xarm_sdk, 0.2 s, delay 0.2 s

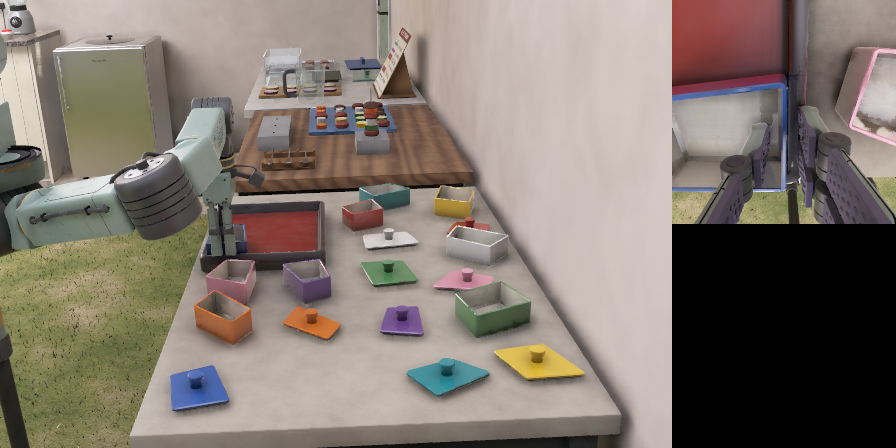R 559 142 876, 0 0 -100, -7 -100 0, 20. Base. Camera 662 -1219 1409, 8 93 -35, 99 -9 -4
arm.set_servo_cartesian([558.8, 141.8, 876.2, -179.9, 0.1, -4.3])
arm.set_gripper_position(142)
base.move(0.0, 0.0, 0.0)

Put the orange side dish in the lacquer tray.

arm.set_servo_cartesian([559.1, 139.5, 893.6, -180.0, 0.1, -4.5])
